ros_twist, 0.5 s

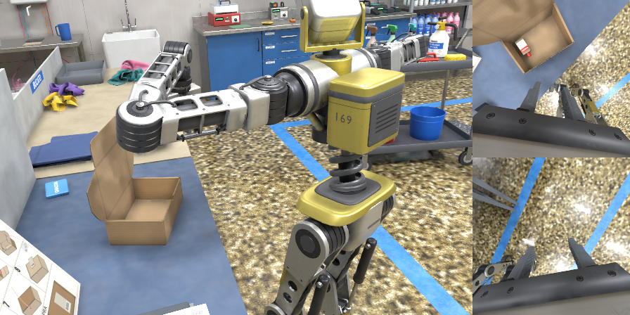R 417 -475 135, 25 6 -97, 21 -98 0, 65. L 300 298 298, 12 0 -99, 0 -100 0, 41. Base. Camera -595 872 703, 69 -59 -42, -67 -74 -5

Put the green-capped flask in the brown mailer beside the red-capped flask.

right_twist: {linear: {x: -0.001, y: -0.002, z: 0.001}, angular: {x: 0.00, y: 0.00, z: 0.00}}
right_gripper: {position: 0.065}
left_twist: {linear: {x: 0.000, y: 0.000, z: 0.000}, angular: {x: 0.00, y: 0.00, z: 0.00}}
left_gripper: {position: 0.041}
cmd_vel: {linear: {x: 0.265, y: -0.013}, angular: {z: -0.187}}
